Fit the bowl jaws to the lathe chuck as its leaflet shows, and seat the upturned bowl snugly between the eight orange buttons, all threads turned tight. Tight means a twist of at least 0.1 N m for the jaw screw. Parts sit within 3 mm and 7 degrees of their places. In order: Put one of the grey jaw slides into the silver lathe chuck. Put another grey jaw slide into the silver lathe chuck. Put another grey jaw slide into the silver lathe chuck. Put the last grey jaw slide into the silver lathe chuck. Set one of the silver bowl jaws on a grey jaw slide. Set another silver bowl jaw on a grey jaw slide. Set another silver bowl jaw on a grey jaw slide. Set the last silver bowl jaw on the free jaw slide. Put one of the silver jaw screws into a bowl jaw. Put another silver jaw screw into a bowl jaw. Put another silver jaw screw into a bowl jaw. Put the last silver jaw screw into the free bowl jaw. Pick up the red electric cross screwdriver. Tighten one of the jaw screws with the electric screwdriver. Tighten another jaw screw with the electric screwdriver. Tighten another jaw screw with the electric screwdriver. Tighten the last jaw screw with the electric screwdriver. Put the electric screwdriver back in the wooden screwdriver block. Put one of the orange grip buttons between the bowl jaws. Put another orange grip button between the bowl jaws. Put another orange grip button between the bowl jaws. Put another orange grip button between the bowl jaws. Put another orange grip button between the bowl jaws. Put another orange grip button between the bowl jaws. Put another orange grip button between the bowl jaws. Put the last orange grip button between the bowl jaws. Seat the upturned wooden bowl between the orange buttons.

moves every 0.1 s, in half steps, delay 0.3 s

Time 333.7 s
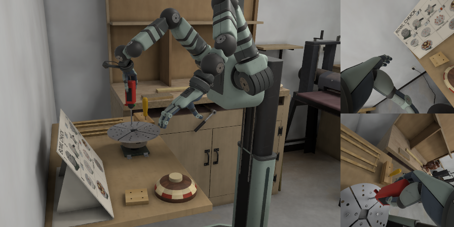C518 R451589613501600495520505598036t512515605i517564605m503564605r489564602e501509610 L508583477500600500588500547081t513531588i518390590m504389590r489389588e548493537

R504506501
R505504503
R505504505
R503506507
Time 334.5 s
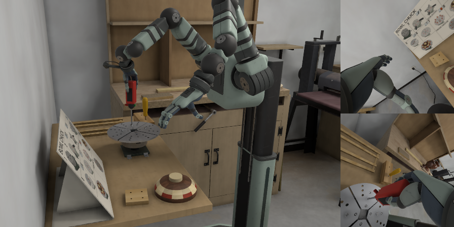C518 R452590613501600495521505598036t512515605i517564605m503564605r489564602e501509610 L508583477500600500588500547081t513531588i518390590m504389590r489389588e548494537

R500506500
R500504498500502500500
R502504500
R504504501
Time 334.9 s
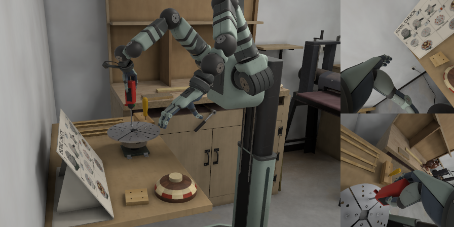C518 R451590613500600495522505597036t513515604i518564605m503564605r489564602e501510610 L508583477500600500588500547081t513531588i518390590m504389590r489389588e548494537

hold
R504506503
hold
R502504502498502498500
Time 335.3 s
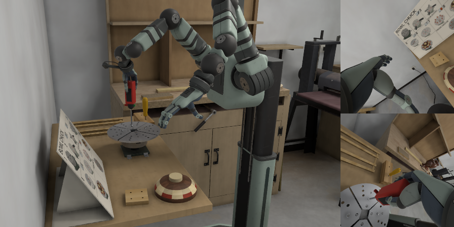C518 R452590613500600495523505597036t513515604i519564605m503564605r489564602e501510609 L508583477500600500588500547081t513531588i518390590m504389590r489389588e548493537

hold
R502504500500500500500
Rt501528492i499483496m501492498
hold
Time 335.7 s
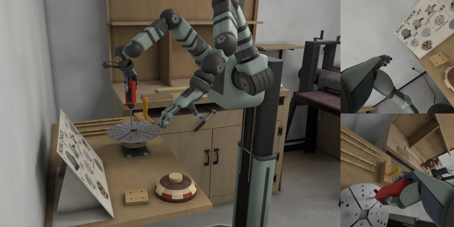C518 R452590613501600495524505597036t513515604i519564605m503564605r489564602e501510609 L508583477500600500588500547081t513531588i518390590m504389590r489389588e548493537

hold
R502504502
hold
hold
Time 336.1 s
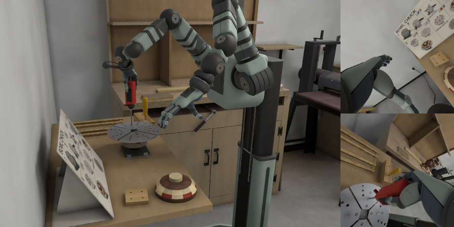C518 R452590613501600495524505597036t513515604i518564605m504564605r489564602e501510609 L508583477500600500588500547081t513531588i518390590m504389590r489389588e548494537

hold
hold
R502506502
R502506502500502500500
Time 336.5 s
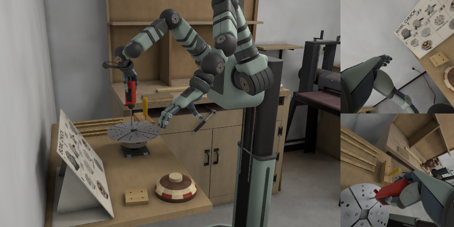C518 R452590613501600495524505597036t513515604i518564605m504564605r489564602e501510609 L508583477500600500588500547081t513531588i518390590m504389590r489389588e548493537

hold
hold
hold
hold
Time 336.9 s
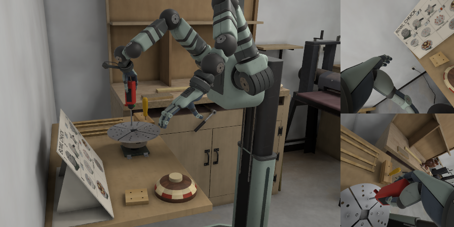C518 R452590613500600495524505597036t513515604i518564605m504564605r489564602e500510609 L508583477500600500588500547081t513531588i518390590m504389590r489389588e548493537

R504504501498502500500
hold
hold
R502506502
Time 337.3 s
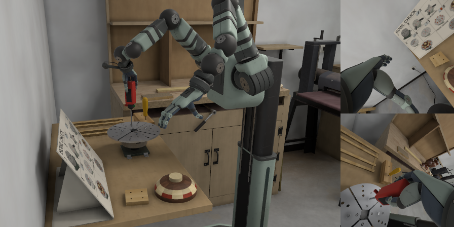C518 R451590613500600495525505597036t513515604i518564605m504564605r489564602e500510609 L508583477500600500588500547081t513531588i518390590m504389590r489389588e548494537

R502504502500502500500
hold
R502506500
hold
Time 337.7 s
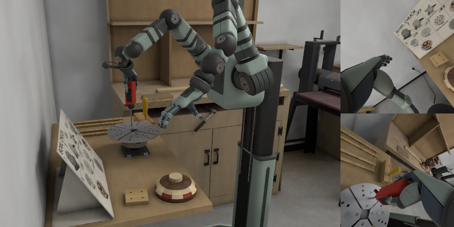C518 R452590613500600495525505597036t513515604i518564605m504564605r489564602e500510610 L508583477500600500588500547081t513531588i518390590m504389590r489389588e548493537

hold
R502504502
hold
hold
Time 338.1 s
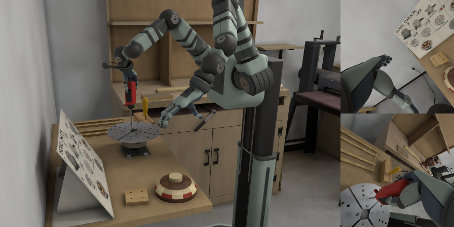C518 R452590613500600495526505596036t513515604i518564605m504564605r489564602e500511609 L508583477500600500588500547081t513531588i518390590m504389590r489389588e548493537

hold
R504504503500502500500
hold
hold
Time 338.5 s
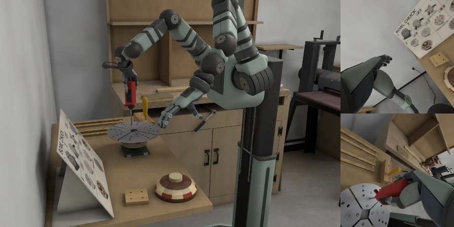C518 R451590613500600495526505596036t513515604i518564605m504564605r489564602e500511609 L508583477500600500588500547081t513531588i518390590m504389590r489389588e548494537

hold
Rt502528491i499483496r501495499
hold
R502504500
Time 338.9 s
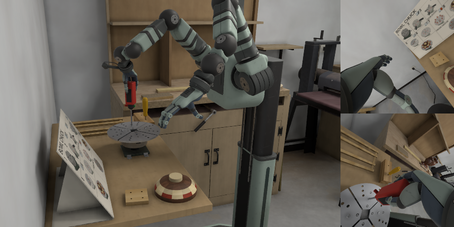C518 R452590613500600495527505596036t513515604i518564605m504564605r489564602e500511609 L508583477500600500588500547081t513531588i518390590m504389590r489389588e548493537

hold
hold
R502504502500502500500
R502506502
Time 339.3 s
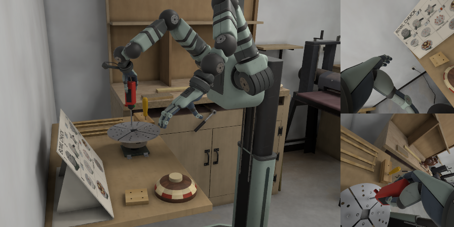C518 R452590613500600495527505596036t513515604i518564605m504564605r490564602e500511609 L508583477500600500588500547081t513531588i518390590m504389590r489389588e548493537

hold
R504504503
R504504503498502500500
R502504502
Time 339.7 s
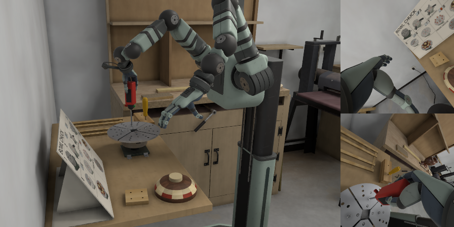C518 R452591613500600495528505596036t513515604i518564605m504564604r490564602e500511609 L508583477500600500588500547081t513531588i518390590m504389590r489389588e548493537

hold
hold
R502506500500502500500
hold
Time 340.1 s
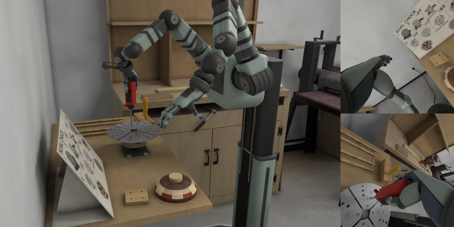C518 R452591613500600495528505596036t513515604i518564605m504564604r490564602e500511609 L508583477500600500588500547081t513531588i518390590m504389590r489389588e548494537

R502504502
R502504502t504529492r500495499
hold
Rt508529492i499485497r500495499
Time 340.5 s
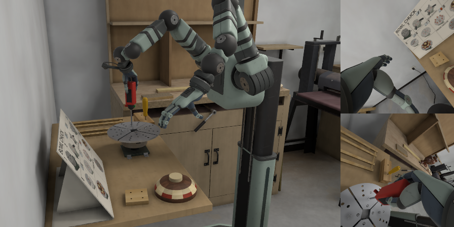C518 R452591613500600495529505596036t511515604i518563605m504564604r490564602e500511609 L508583477500600500588500547081t513531588i518390590m504389590r489389588e548493537

R502498502500500500500
Rt513531492i498488498m499493498
Rt515531491r499494499
Rt518531491
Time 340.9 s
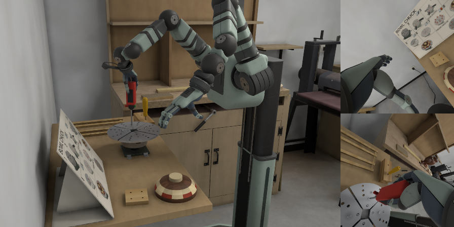C518 R452591613500600495528505596036t505514604i518561605m505564604r491567602e500511609 L508583477500600500588500547081t513531588i518390590m504389590r489389588e548494537

hold
Rt518532491i499488497
hold
Rt510530491i499484496
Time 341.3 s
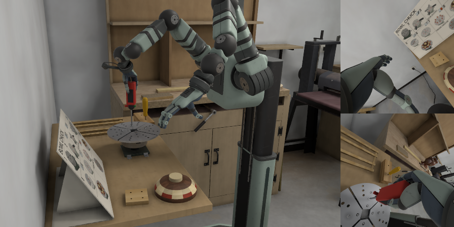C518 R452591613500600495527505596036t509514604i517562606m504564604r490566602e500511609 L508583477500600500588500547081t513531588i518390590m504389590r489389588e548493537

Rt506528491i499482495m499492497r500496500
R502500502500498500500
R502498502500488500500t503527491r500496500
R502496500498480500500
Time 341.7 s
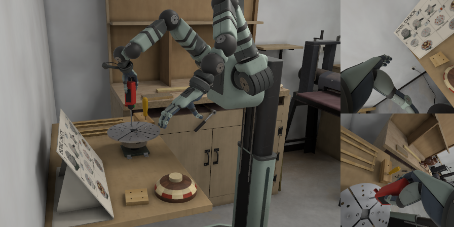C518 R452590613500600495528505596036t517516605i517565606m504564604r490564602e500511609 L508583477500600500588500547081t513531588i518390590m504389590r489389588e548493537

R500494500498476500500t501528491i501481496m501493498r500496500
R500494500500474500500t499527492
R502494500500474500500
R502494498500474500500t496527491r500496499
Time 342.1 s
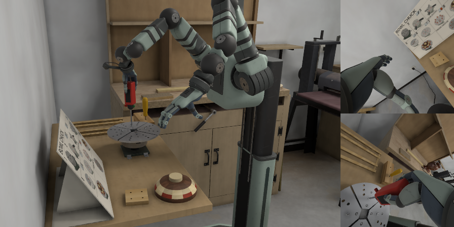C518 R451590613501600494516505598035t519516604i516565605m502563604r489561602e501509610 L508583477500600500588500547081t513531588i518390590m504389590r489389588e548493537

R502496498500474500500
R502498500500478500500
R502498502500488500500t497528491r501496499
R502496502500496502500
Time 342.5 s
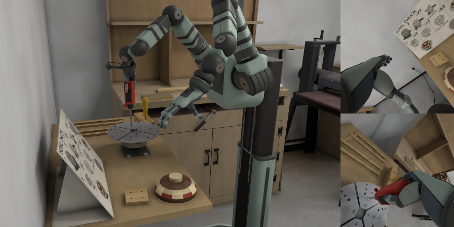C518 R451590612502600495496505600036t518516604i517565605m503563604r489561602e504506612 L508583477500600500588500547081t513531588i518390590m504389590r489389588e548493537

Rt497528491
hold
hold
R502494500t497528492i500482496
